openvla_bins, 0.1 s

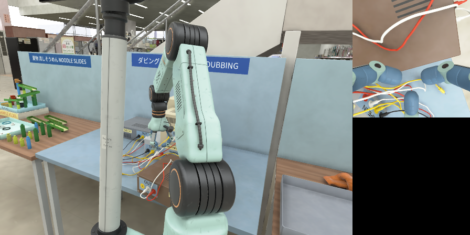R -81 137 972, -2 96 29, -99 2 -15, 25, tips 0 -20 133, 18 10 133, -18 10 133. Base. Camera 622, 4 -96 -29

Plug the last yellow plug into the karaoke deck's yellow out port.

108 133 132 128 127 127 46 128 128 128 128 128 128 128 128 128 128 128 128
